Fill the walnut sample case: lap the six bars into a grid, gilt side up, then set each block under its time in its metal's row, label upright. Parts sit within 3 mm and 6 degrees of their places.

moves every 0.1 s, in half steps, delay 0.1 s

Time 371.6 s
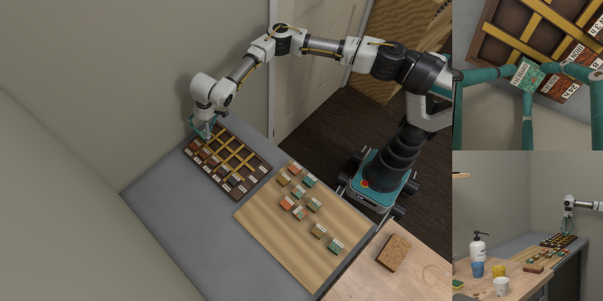C560 R450773427485599500430489430040t500476698i524514699m476514699e530711488

R510502501
R506502501501500497500t500504499
R498506501500502488500i484495495e489490472
R493510500500502481500m516495496
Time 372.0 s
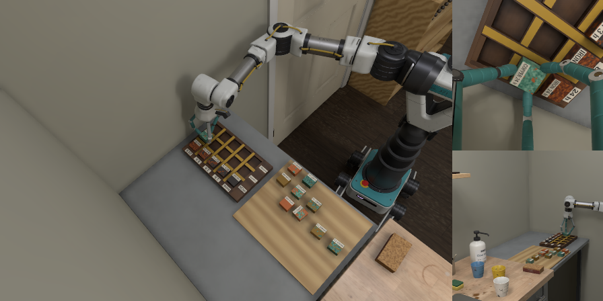C560 R451775427485599500430489430040t500476698i524514699m476514699e530712489

R490510499500502478500m515496496
R491510501500500481500i485496496m516495496
R496506500500500488500
hold
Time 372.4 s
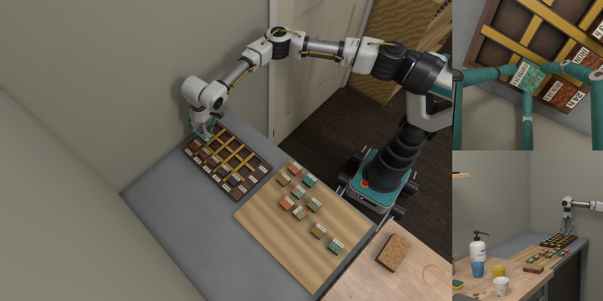C560 R450777427497600500428497430040t500476698i523514699m476514699e528710481

hold
R504496499
hold
Rm516496496
Rt500502499i492498498m508498498
Rt500499500i500500501m500499500
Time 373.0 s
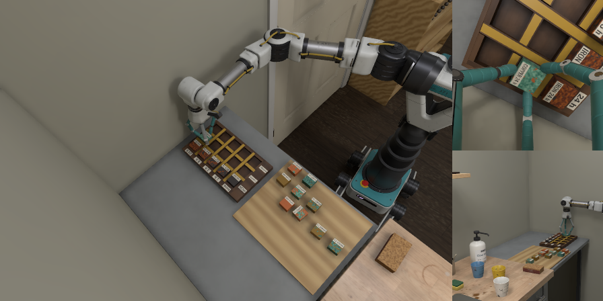C560 R449777427499600499428499430041t500476698i524514699m475514699e527710480

Ri501500500m499500500
Rt500498500i501501500m499501500
Rt500498500i501501499m499502500
Rt500497500i502502500m498502500
hold
Rt500497500
Rt500497501
R501494497t500497501
R504482495500498500500i501500500
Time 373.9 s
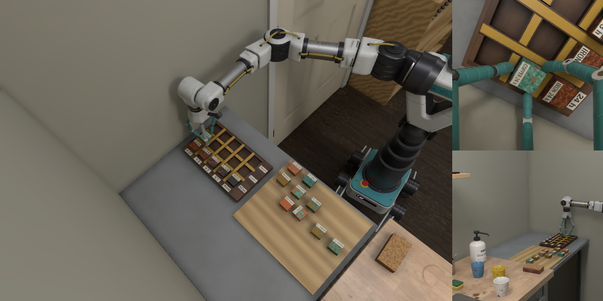C560 R449777426499600499428499430050t500470699i527516699m472516699e527710480

R511460491500492500500
R534450475500480500500
R573452450500464500500
R605466430500450500500
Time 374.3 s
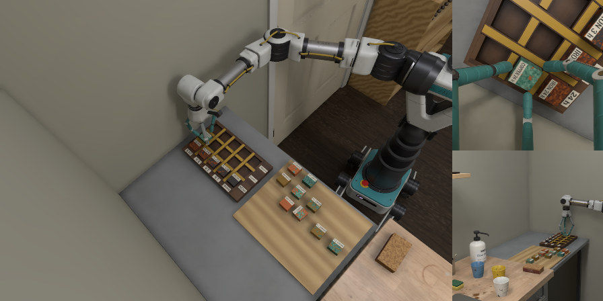C560 R451773425499600499431499427051t500468699i528516699m472516699e527709479

R623478418500442500500
R628488414500440500500
R630494413502440499500
R630498413501440497500e497494492
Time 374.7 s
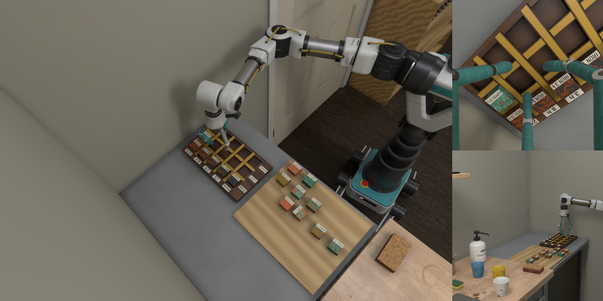C560 R469769411499600499457499410051t500468699i528516699m472516699e528709483

R630498413501440497500t500499500
R630496413499440498500
R629496412499438498500
R629498412499438498500
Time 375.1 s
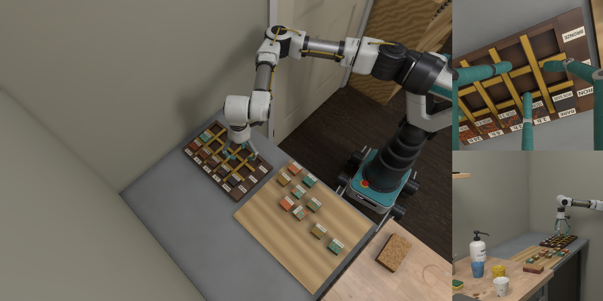C560 R490769397499600500491500400052t500468699i528516699m472516699e527708481

R629498412501440497500
R629498412502440499500e486492435
R630498413502440499500
R626496416499442498500
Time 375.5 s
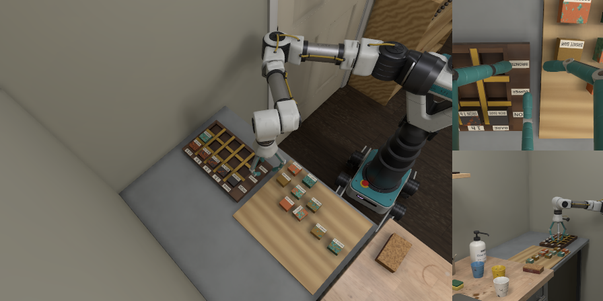C560 R512769381499600500527500404052t500467699i528516699m472516699e525708472

R621496419499444498500
R605498430499450498500
R587500443500460500500e497494437
R560498461500472500500
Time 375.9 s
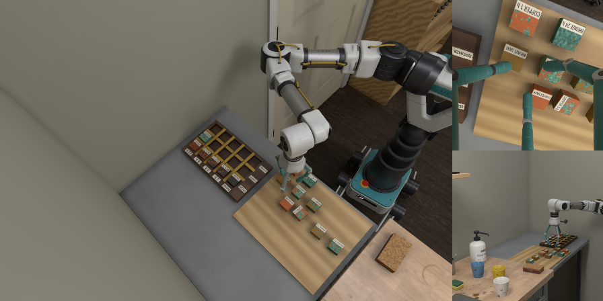C560 R532769367500600500557500418052t500467699i528516699m472516699e523707458

R535498480
hold
hold
hold
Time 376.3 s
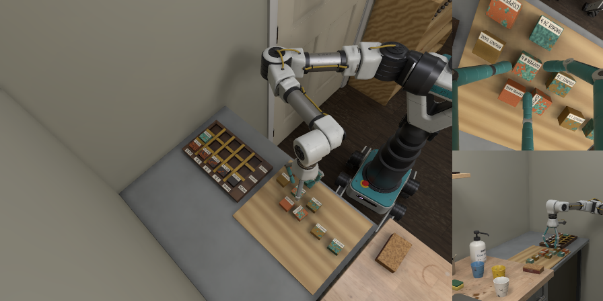C560 R539769362499600500567500426052t500467699i528516699m472516699e523706452

R503496501
hold
R501508502t500498500i502501500m498501500
R501530502
R499544503
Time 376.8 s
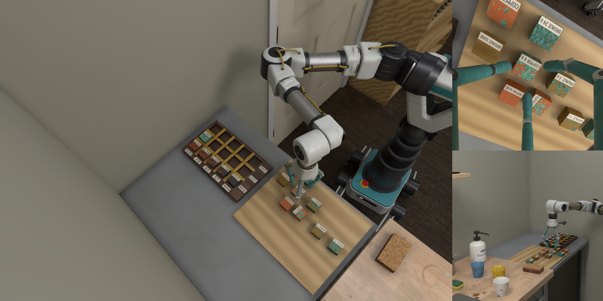C560 R539770362500600500567500426054t500466699i529516699m471517699e523706452

R501542502
R501532502
R503522501
R503514501
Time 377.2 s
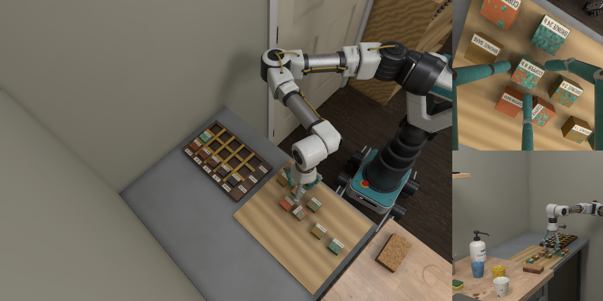C560 R539777362500600500567500426056t500466699i530517699m470517699e523709452

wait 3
R503498501
hold
hold
R503500501
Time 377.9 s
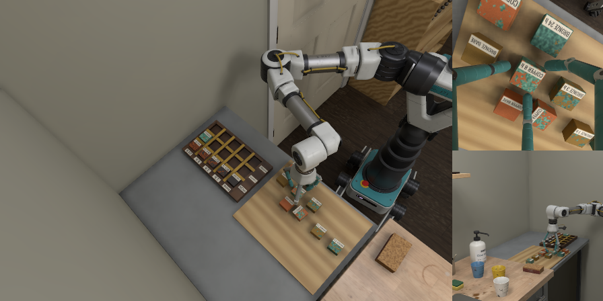C560 R539778362500600500567500426056t500466699i530517699m470517699e523710453

hold
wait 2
Rt500502500i498499500m502499500
Rt500508500i493496500m507496500
Rt500502500i499500500m501500500
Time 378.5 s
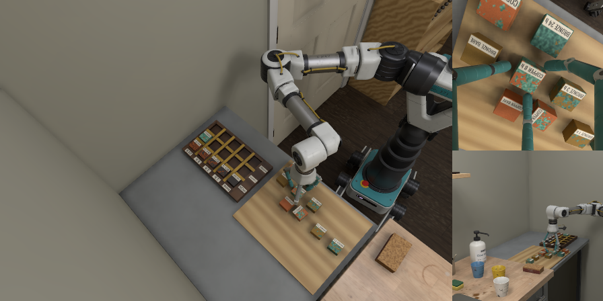C560 R539779362500600500567500426053t500467699i528516699m471516699e523710453

Rt500505499i494497499m506497499
Rt500508498i489494497m511494497
Rt500511497i485492496m515491496
hold
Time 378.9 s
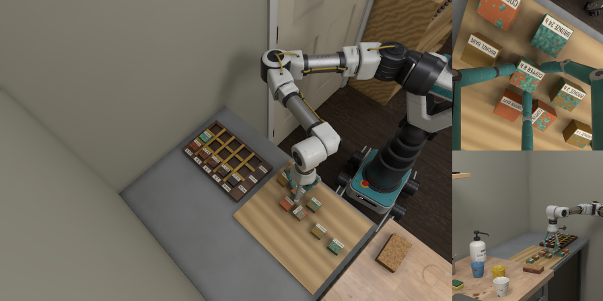C560 R539779362500600500567500426041t500474698i524513699m475513699e523710453

Rt500507499
R503492501m514495497
R503470501
R496446505i486494497m514496497
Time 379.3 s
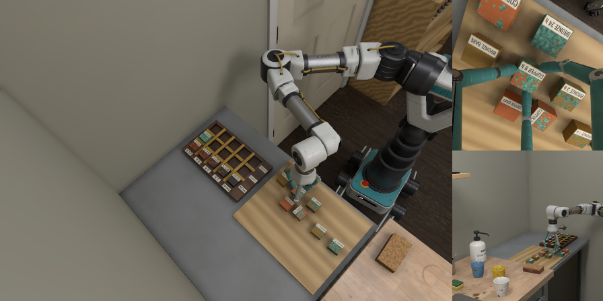C560 R539778362500600500567500426039t500476698i524512698m476512699e523710453

R466432525501500497500
R429432548500498496500e504478557
R395452573500498493500
R378470584500498493500
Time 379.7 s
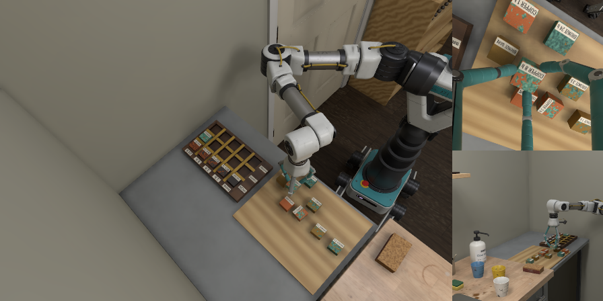C560 R531768367501600500567499426039t500476698i524512699m476513699e523707457

R371488591500500493500i485495496m514496496
R368494590500500493500
R368496590501500494500
R368498590501498494500e509502544
